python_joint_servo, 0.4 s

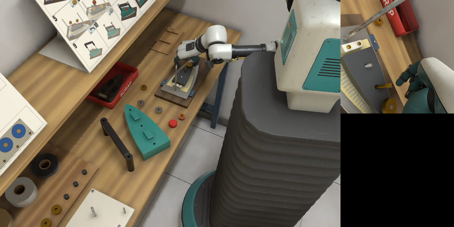R joints -24 19 113 -5 -53 6, 326 -365 65, 1 -33 -94, 100 4 -1, 37, tips 15 11 124, 15 82 125, 7 44 74, -10 40 66, -22 39 59. Torso joints 457. Base. Camera 279 650 1035, 7 -61 -79, -99 -12 1
arm.servo_j([-0.413, 0.334, 1.969, -0.096, -0.929, 0.111])
arm.gripper.move(0.037)
arm.move_thumb(0.015, 0.011, 0.124)
arm.move_index(0.015, 0.082, 0.125)
arm.move_middle(0.007, 0.044, 0.074)
arm.move_ring(-0.010, 0.040, 0.066)
arm.move_little(-0.022, 0.039, 0.059)
torso.move(0.457)
base.move(0.000, 0.000, 0.000)

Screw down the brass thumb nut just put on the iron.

arm.servo_j([-0.434, 0.340, 1.978, -0.100, -0.918, 0.123])
arm.gripper.move(0.018)
arm.move_thumb(0.015, 0.023, 0.124)
arm.move_index(0.015, 0.069, 0.125)
arm.move_ring(-0.010, 0.041, 0.066)
arm.move_little(-0.021, 0.039, 0.060)
